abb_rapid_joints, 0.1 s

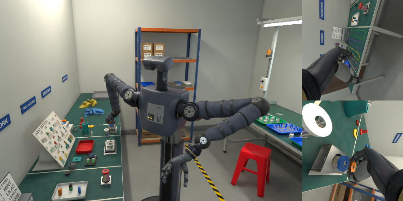R joints 36 113 -142 105 -12 -46 142, -152 -685 861, -58 -21 -79, 39 -92 -5, 34, tips 15 23 124, 21 72 125, 3 73 125, -12 67 121, -28 69 109. L joints 16 108 -40 142 46 -17 -4, 396 303 1016, 52 21 -83, -37 93 -1, 76, tips 15 -1 124, 21 -92 126, 4 -92 126, -13 -93 122, -27 -91 109. Torso joints 742. Base. Camera 1072 649 1620, -78 -56 -29, -59 81 2
T_ROB_R: MoveAbsJ [36.5,113.5,-141.8,104.7,-11.9,-45.9,142.3], vmax, fine, tool0;
T_ROB_R: g_MoveTo 34.1;
T_ROB_R: Set_thumb [15.1,22.9,123.9];
T_ROB_R: Set_index [21.0,71.5,124.9];
T_ROB_R: Set_middle [3.4,72.5,125.1];
T_ROB_R: Set_ring [-12.2,67.4,121.4];
T_ROB_R: Set_little [-27.9,68.8,109.0];
T_ROB_L: MoveAbsJ [15.8,108.4,-40.1,141.9,45.9,-16.9,-3.7], vmax, fine, tool0;
T_ROB_L: g_MoveTo 76.1;
T_ROB_L: Set_thumb [14.6,-1.0,124.4];
T_ROB_L: Set_index [21.1,-92.1,125.6];
T_ROB_L: Set_middle [3.7,-92.0,125.6];
T_ROB_L: Set_ring [-12.8,-92.5,122.0];
T_ROB_L: Set_little [-27.0,-90.8,108.6];
Set_torso [741.5];
Set_base [0.0,0.0,0.0];

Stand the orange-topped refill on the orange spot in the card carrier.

T_ROB_R: MoveAbsJ [36.4,113.0,-141.7,104.3,-11.5,-45.4,142.1], vmax, fine, tool0;
T_ROB_R: g_MoveTo 19.3;
T_ROB_R: Set_thumb [16.5,37.8,121.0];
T_ROB_R: Set_index [20.4,62.8,123.0];
T_ROB_R: Set_middle [4.5,66.8,124.0];
T_ROB_R: Set_little [-27.8,68.7,109.0];
T_ROB_L: MoveAbsJ [16.0,108.4,-40.1,142.0,45.8,-17.1,-3.6], vmax, fine, tool0;
T_ROB_L: Set_thumb [14.7,-1.1,124.4];
T_ROB_L: Set_index [21.0,-92.3,125.5];
T_ROB_L: Set_middle [3.7,-92.2,125.6];
T_ROB_L: Set_ring [-12.8,-92.7,122.0];
T_ROB_L: Set_little [-27.8,-93.9,107.3];
